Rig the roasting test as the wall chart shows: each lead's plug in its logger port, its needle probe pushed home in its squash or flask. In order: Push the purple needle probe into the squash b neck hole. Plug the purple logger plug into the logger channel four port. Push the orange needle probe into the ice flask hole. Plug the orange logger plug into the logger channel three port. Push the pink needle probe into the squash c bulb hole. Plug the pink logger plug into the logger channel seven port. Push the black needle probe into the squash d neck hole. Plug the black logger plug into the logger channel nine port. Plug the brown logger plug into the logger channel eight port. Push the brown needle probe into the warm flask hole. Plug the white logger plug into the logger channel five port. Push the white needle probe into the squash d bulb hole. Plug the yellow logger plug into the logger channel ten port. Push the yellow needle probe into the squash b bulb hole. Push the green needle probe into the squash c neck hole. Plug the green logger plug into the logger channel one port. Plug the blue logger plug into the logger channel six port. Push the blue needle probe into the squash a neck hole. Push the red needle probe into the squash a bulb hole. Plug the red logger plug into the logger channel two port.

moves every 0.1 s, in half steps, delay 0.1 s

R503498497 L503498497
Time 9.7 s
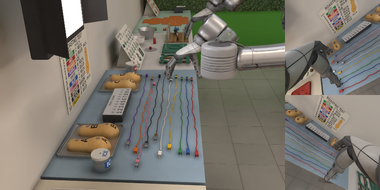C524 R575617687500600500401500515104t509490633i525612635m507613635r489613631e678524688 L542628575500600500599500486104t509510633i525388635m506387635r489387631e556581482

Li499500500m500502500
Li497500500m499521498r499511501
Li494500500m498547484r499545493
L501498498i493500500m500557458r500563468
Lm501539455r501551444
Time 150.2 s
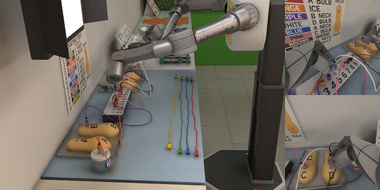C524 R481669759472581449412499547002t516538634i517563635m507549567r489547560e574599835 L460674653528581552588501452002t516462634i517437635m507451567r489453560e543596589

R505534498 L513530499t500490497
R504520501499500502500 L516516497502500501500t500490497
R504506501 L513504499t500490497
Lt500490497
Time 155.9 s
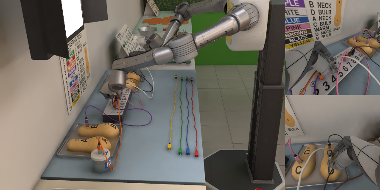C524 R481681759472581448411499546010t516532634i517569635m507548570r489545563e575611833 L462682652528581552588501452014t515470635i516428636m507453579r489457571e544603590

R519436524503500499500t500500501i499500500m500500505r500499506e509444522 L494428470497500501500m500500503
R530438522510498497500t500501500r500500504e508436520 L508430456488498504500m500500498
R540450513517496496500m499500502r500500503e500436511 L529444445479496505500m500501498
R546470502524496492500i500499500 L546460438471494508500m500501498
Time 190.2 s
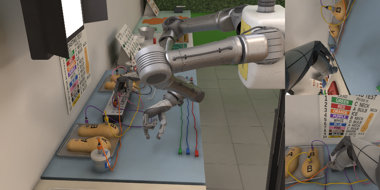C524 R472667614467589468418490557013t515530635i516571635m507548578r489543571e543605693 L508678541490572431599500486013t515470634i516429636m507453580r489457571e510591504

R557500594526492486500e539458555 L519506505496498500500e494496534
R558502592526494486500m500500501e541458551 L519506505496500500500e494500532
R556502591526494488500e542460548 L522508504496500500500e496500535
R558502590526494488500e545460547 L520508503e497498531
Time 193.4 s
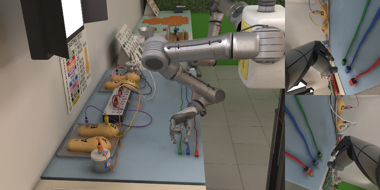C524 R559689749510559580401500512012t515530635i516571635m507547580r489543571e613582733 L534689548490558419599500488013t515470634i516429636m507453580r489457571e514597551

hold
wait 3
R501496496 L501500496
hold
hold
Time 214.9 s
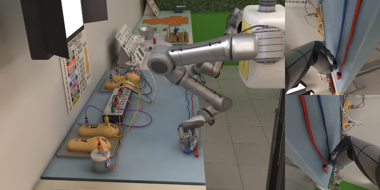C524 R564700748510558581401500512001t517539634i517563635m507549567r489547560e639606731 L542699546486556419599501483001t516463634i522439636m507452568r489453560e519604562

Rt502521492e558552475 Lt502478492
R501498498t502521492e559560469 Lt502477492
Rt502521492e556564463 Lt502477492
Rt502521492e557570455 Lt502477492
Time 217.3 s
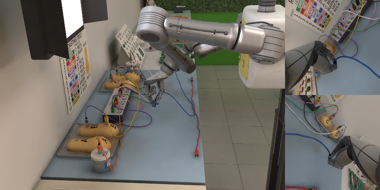C524 R548678736502595530403495523001t517539634i518563635m507549567r489547560e660623721 L507665603498597477596495474001t516462634i523439635m507452567r489453560e511565535

R478478492469504510500t502521492 L437458577540504491500t502478492e494512466
R476480491469504508500t502521492 L437460577540502491500t502478492e495518474
R476480491469506508500t502521492 L435464576538502491500t502478492e494526481
R477480493469506508500t502521492 L432468579538504491500t502478492e494532487
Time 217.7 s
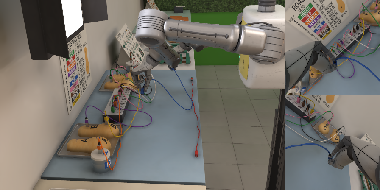C524 R542675733497600507404495528001t517539634i518563635m507549567r489547560e657620723 L494657621505600502596496471001t516462634i523439635m507452567r489453560e510567530

R478480492469504510500t502521492 L432476579540504491500t502478492e493546495
R476480491469504510500t502521492 L430484579539502493500t502478492e493558506
R476480491469504508500t502521492 L428490578539502493500t502478492e496564518
R478482492469504508500t502521492 L426498577537502492500t502478492e498566527
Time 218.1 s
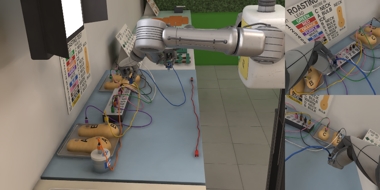C524 R537671731491599487405495531001t517539634i518563635m507549567r489547560e655618724 L481652637511596525595497468001t516462634i523439635m507452567r489453560e509574530

R478482492469504510500t502521492 L426504577537502492500t502478492e502572539
R477482493467506509500t502521492 L430514574537502492500t502478492e507574550
R478482492469504508500t502521492 L436530568533502493500t503478492e514578559
R478482492469504508500t502521492 L454550549525500496500t503478492e516584555
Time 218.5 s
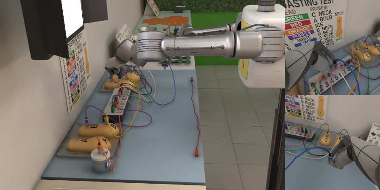C524 R531668729484592465407498536001t517539634i518563635m507549567r489547560e652616725 L466654655519587546594498465001t516462634i523439635m507452567r489453560e509586538

R480484490471504508500t502521492 L475572527t503478492
R482484491476504506500t502521492 L490574509506498500500t503478492
R489488494483502504500t502521492 L500560500t503478492
R496494494490502503500t502521492 L503540497
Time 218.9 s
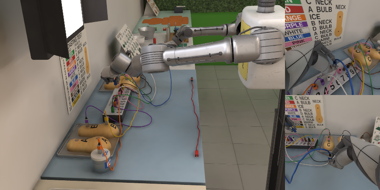C524 R527665727479583449408500538001t517539634i518563635m507549567r489547560e649619726 L461667661521582553593499464001t516462634i523439635m507452567r489453560e513600547

Rt502521492 Lt503481493i498518492
Rt502521492 Lt501488496i496511495
Rt502521492 Lt501490497i497509496
Rt502521492 Lt501490497
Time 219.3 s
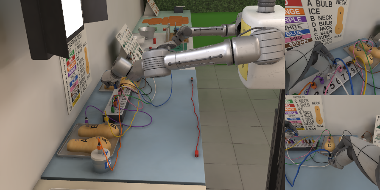C524 R526665727478582447408500539001t517539634i518563635m507549567r489547560e648620726 L461670661520582554594500465002t516463634i518438635m507452567r489453560e514605547

Rt503521492 Lt501490497i501511497
Rt503521492 Lt501490497
Rt503521492 L504498495
R503496497t503521492
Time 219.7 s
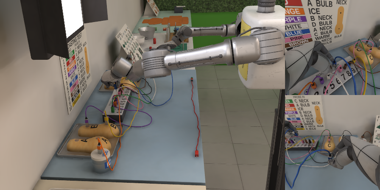C524 R526665727478582447408500539001t517539634i518563635m507549567r489547560e648620726 L461670661520582554594500465002t516463634i517438636m507452567r489453560e514605547

Rt503521492
Rt503521492
Rt503521492
Rt503521492
Rt503521492 L503500497
L503508497501504503500
L503520497503510503500
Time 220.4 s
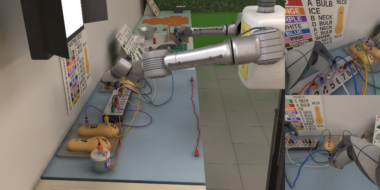C524 R526665727478582447408500539001t517539634i518563635m507549567r489547560e648620726 L461671661520582554594500465002t516463634i517438636m507452567r489453560e514605547

L503534497504516506500
L505540498506518507500t501488497i502512496
L511532498504512506500t501486496i502515495
L515520495t502483495i503517494
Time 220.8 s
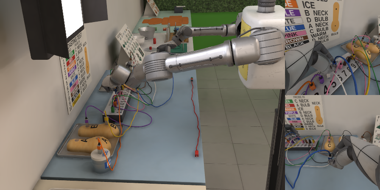C524 R526665727478582447408500539001t517539634i518563635m507549567r489547560e648620726 L462678661523581554589505454002t516463634i517438636m507452567r489453560e515609549

L513510494t502481494i503519493
Lt502478492i504521491
L503500497502502501500t502476491i504524490
L503500497t502476491
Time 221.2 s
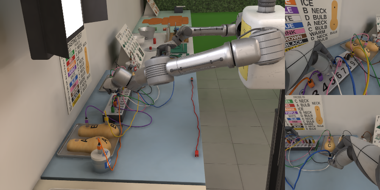C524 R526665727478582447408500539001t517539634i518563635m507549567r489547560e648620726 L463680661523581554589505454001t516462634i518438636m507452567r489453560e516612548

L503498497500500500500t503477491
Lt502477491
Lt503477491
Lt503477491
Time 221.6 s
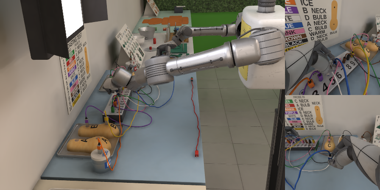C524 R526665727478582447408500539001t517539634i518563635m507549567r489547560e648620726 L463680661523581554588505454000t517462634i523439636m507452567r489453560e516612548

Lt503477491
L503500497496500499500t503477491
L503500497493500495500t503477491
L501498498488500491500t502480493i498520491
L499496497483500489500t501487496i497514494
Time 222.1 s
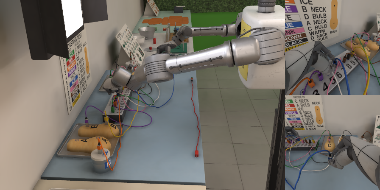C524 R526665727478582447408500539001t517539634i518563635m507549567r489547560e648620726 L463681661525582551589502454000t517462634i523439636m507452567r489453560e516605553

L499494497481500493500t501488496i498513495
L505494498485500494500t502485495i501515494
L508498495t502482494i502517493
L505498493496500499500t502484495i502515494
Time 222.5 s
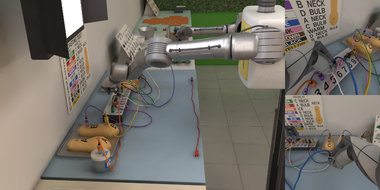C524 R526665727478582447408500539001t517539634i518563635m507549567r489547560e648620726 L463680661530585542588492454002t516463634i518438636m507452567r489453560e517598561

Lt501488497i501511496
Lt501488497
Lt501487496
Lt501487496
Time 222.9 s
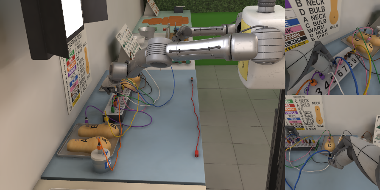C524 R526665727478582447408500539001t517539634i518563635m507549567r489547560e648620726 L463681660530586541588491454002t516464635i517438636m507452567r489453560e518598561

L506496496500502500500
hold
L507496494500500500500
hold
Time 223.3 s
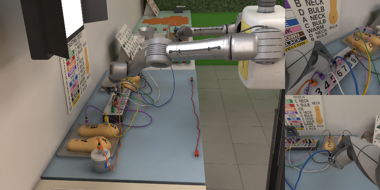C524 R526665727478582447408500539001t517539634i518563635m507549567r489547560e648620726 L463681660531586541588490453002t516463635i517438636m507452567r489453560e518599561

hold
L505498498502500501500
L503496497506500502500
L503496497511500504500
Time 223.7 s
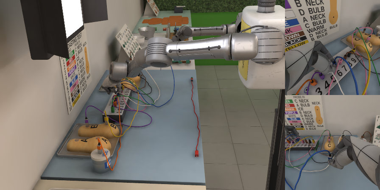C524 R526665727478582447408500539001t517539634i518563635m507549567r489547560e648620726 L463681660531586541588491454002t516463635i517438636m507452567r489453560e518598561

L503496497515498506500e496512482
L508496496513500505500t501486496i502513496
L510498495t502484495i503515495
Lt502482494i503518493
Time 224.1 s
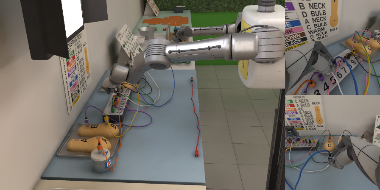C524 R526665727478582447408500539001t517539634i518563635m507549567r489547560e648619726 L463680661528583548588498453002t516463634i517438636m507452567r489453560e516600556

Lt501484495i502515494
L508498496502500501500t501488497i501512496
Lt501488496
Lt501486496i502513496
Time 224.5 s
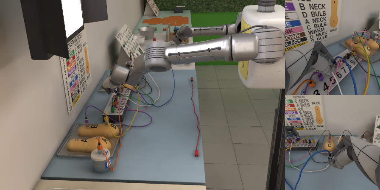C524 R526665727478582447408500539001t517539634i518563635m507549567r489547560e648619726 L463680661528583549588498453002t516463635i517438636m507452567r489453560e516601556

Lt501486496
L506502496502500501500t502484495i503516494
L506508496t502484495
L506512496502500501500t502482494i503518493
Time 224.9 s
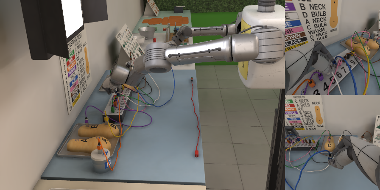C524 R526665727478582447408500539001t517539634i518563635m507549567r489547560e648619726 L463680661527583549588498453002t516463635i517438636m507452567r489453560e516602555

L506514496t501484495i502516494
L504516495t502481494i503519493
L504518495t502477492i504522491
L506520496t503474490i505525489
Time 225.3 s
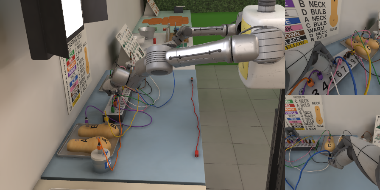C524 R526664727478582447408500539001t517539634i518563635m507549567r489547560e648619726 L463683661527582550588499453002t516463635i517438636m507452567r489453560e517604556

L506520496t503472488i505528487e509508516
Lt504469487i506530485
Lt504468486i507532484
L504506495t504468486i506532484
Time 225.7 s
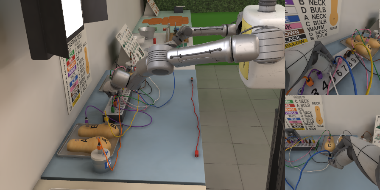C524 R527665727478582447408500539001t517539634i518563635m507549567r489547560e648619726 L463685661527582550588499453001t516462634i518438636m507452567r489453560e518605558

L504500495t504468486
L506498496t504468486
Rt505522492 Lt504468486
Lt504468486
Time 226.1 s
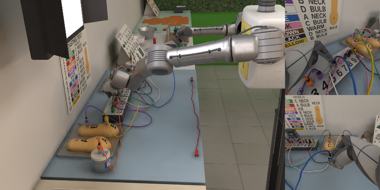C524 R526665727478582447408500539001t517539634i518563635m507549567r489547560e648619726 L463685661527582550588499453001t516462634i517439636m507452567r489453560e517605558

Lt504468486
Lt504468486m500500501
Lt502477491i504522490m500500502r500501502
L507498494t500494497i501505497m500501505r500503507
L507496494t499506499i498492499m500501510r500501507
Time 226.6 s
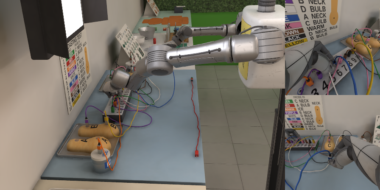C524 R526665727478582447408500539001t517539634i518563635m507549567r489547560e648619726 L463685661527582549588499453001t516462634i520438636m507452569r489454562e517605558

L504494495t499508500i496491499m500499508r500502508
L504494495t498508501i497492500m500500505
R502498494 L506492496t499506501i499496501m500500502
R496496482 L503480491i500499500m500500502r500500501
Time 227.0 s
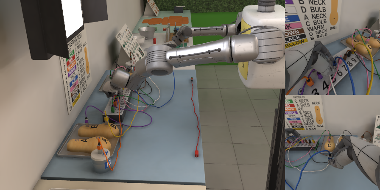C524 R526665727478582447408500539001t517539634i518563635m507549567r489547560e648619726 L463685661527582550588499453013t515469634i516429635m507452578r489457571e517605557

R491492462 L500464483i500501500m500500502
R483488436500502500500 L495444473
R477484412500504500500 L496430464500500500500
R472482398500504500500 L512430451493498502500t500499500
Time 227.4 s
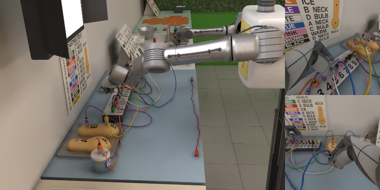C524 R522663715477582447408501540001t517539634i518563635m507549567r489547560e647622725 L461674657527583550589499454015t515472634i516429635m507453580r489456571e513598549

R469482394502504501500t505521492 L534442438486498503500t500498500
R468482392499504502500t505521492 L556460425479496505500e480450422
R470482393499504502500t505521492i503479492 L571474420474496507500t500498500
R470484393499504502500t506521492 L576480417471496508500
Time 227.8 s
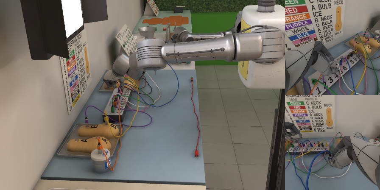C524 R516660696476582448409500543001t517539634i518563635m507549567r489547560e641629723 L468666644522589541590498457013t515470634i516429635m507453580r489456571e509592535

R469484394500504500500t506521492 L576482415469496508500
R469484394500504500500t506521492i504479491 L575484415467494507500e500430466
R469482394t506521492 L575486415468494505500e503428480
R468482392500502500500t506521492 L573488414468494505500e506432485
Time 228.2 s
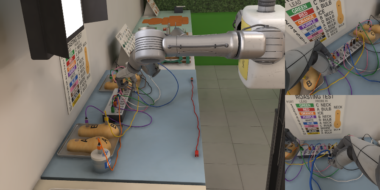C524 R509657674474582449411500546001t517539634i517563635m507549567r489547560e628642718 L483662626513596523592496462012t515469634i516429635m507453580r489456571e508581522

R468482392500504500500t505521492 L567490412467496507500
R470484393500504500500t506521492 L556496406467496507500
R470484393500504500500t506521492 L548500400467494507500e507454486
R468484392t506521492 L535506396467494507500e507460486
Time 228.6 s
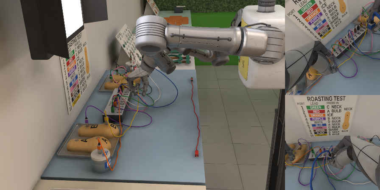C524 R502654652473582450412500548001t517539634i518563635m507549567r489547560e608652709 L495661606507600503594495467012t515469634i516429635m507453580r489456571e509569517

R470482393500504500500t506521492 L525514392467494507500e506470483
R469482394t506521492 L515518390470494506500e507480477
R470482393500504500500t506521492 L509522390472494507500e507488477
R470484393500504500500t506521492 L505522389472494507500e507492477
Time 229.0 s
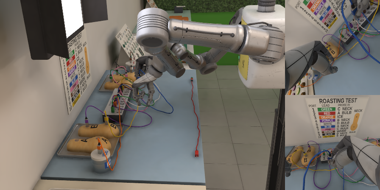C524 R494651630471582451414500550001t517539634i518563635m507549567r489547560e588658695 L499663584501599483596494472012t515469634i516429635m507453580r489456571e511563512

R470484393500504500500t506521492 L506522391472494507500
R467484394500504500500t506521492 L506520391471494508500
R464484395499504502500t506521492 L508522392471494508500e502504477
R456484400499504502500t506521492 L506522391472494507500e504520467
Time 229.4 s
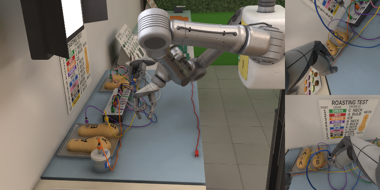C524 R485647604470582452415500553001t517539634i518563635m507549567r489547560e566659672 L499668558495593463597496478012t515469634i516429635m507453580r489456571e512562504

R447486408500504500500t506521492 L506522391472494507500e505550440
R433490417500504500500t506521492 L506524391471492508500e506560432
R421494426499504502500t506521492 L506524391471494508500e511558436
R414498440499504502500t506521492e446460444 L505522395474494507500e515550442
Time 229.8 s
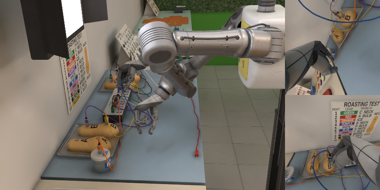C524 R473646588469582453417500556001t517539634i518563635m507549567r489547560e556655659 L499672537493585448598498483012t515469634i516429635m507453580r489456571e513570494

R407498451499504502500t506521492e439440464 L506520404476494508500
R403498455497504501500t506521492e436424478 L506516427481496506500
R402498459497504501500t506521492e440420471 L504510455486498503500
R401498461499504502500t507521492e451432450 L504504478
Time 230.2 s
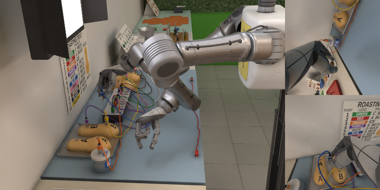C524 R450646575468582454418500558001t517539634i518563635m507549567r489547560e540638648 L500676518491575435599500486012t515469634i516429635m507453580r489456571e516577483

R404500460499504502500t507521492e459442431
R407504459497504501500t507521492e468446420
R411514463497504503500t507521492e476448416
R437538474499504504500t507521492e492470431
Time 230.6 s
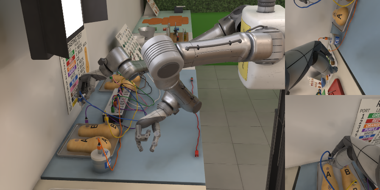C524 R430648566467583454420501560001t517539634i518563635m507549567r489547560e533626632 L500676517491575434599500486012t515469634i516429635m507453580r489456571e516577483

R468564488t507521492e501498451
R488578498t507521492
R497580503t507521492
R500566504t507521492
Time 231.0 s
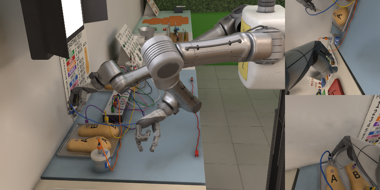C524 R425663563466582455420500561001t517539634i518563635m507549567r489547560e534628625 L500676517491575434599500486012t515469634i516429635m507453580r489456571e516577483

R503548503t507521492e506508489
R504524506t507521492e498500495
R502506505t507521492e500496496
Rt507521492
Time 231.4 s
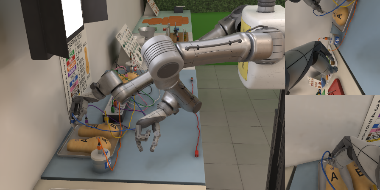C524 R425669563465582455421500561001t517539634i518563635m507549567r489547560e535630624 L500676517491575434599500486012t515469634i516429635m507453580r489456571e516577483

Rt507521492
Rt507521492
Rt507521492
R504496506t507521492 L501498503
R505496508t507521492 L500498506
Rt507521492
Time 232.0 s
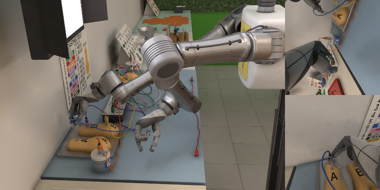C524 R425669564465582455421500561001t517539634i518563635m507549567r489547560e535630625 L500676517491575434599500486012t515469634i516429635m507453580r489456571e516577483

Rt507521492
Rt507521492
Rt508521492
R504500501t508521492
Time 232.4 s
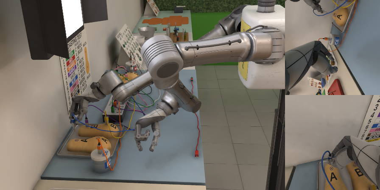C524 R425669564465582455421500561001t517539634i518563635m507549567r489547560e535630625 L500676517491575434599500486012t515469634i516429635m507453580r489456571e516577483

R503508503498502499500t508521492
R505518504496502499500t508521492
R506530502497500497500t508521492
R506536502495500496500t508521492e502500490
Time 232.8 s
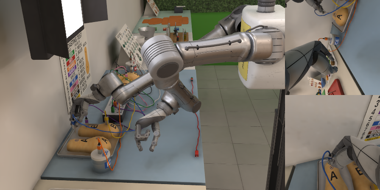C524 R425673564466582454421502561001t517539634i518563635m507549567r489547560e536631624 L500676517491575434599500486012t515469634i516429635m507453580r489456571e516577483

R506530502t508521492e498494495
R505520504t508521492e497494497
R505508504t508521492
Rt508521492
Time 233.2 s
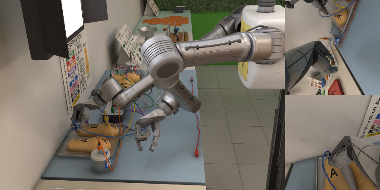C524 R425679564467581452421504561001t517539634i518563635m507549567r489547560e536631624 L500676517491575434599500486012t515469634i516429635m507453580r489456571e516577483

Rt508521492
Rt508521492
Rt508521492
R504500501501500498500t508521492
R504504501t508521492
R504510501t508521492
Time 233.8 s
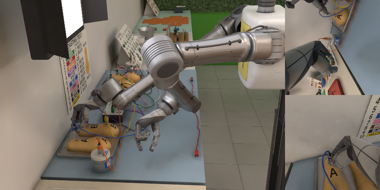C524 R426679564467581452421504561001t517539634i518563635m507549567r489547560e536631624 L500676517491575434599500486012t515469634i516429635m507453580r489456571e516577483

R504514501t508521492e500494489
R505514504t508521492e498492493
R505512504t508521492e499494491
Rt508521492
